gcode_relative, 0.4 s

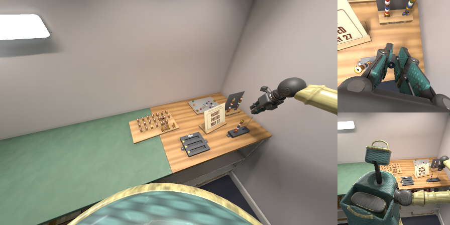R 737 -456 200, 41 4 -91, 8 -100 -1, 15. Base. Camera 132 10 669, 73 10 -68, 14 -99 0

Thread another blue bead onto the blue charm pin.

G91 G1 X-0.6 Y-0.5 Z-1.0 A0.0 B0.0 C0.0 S12.4
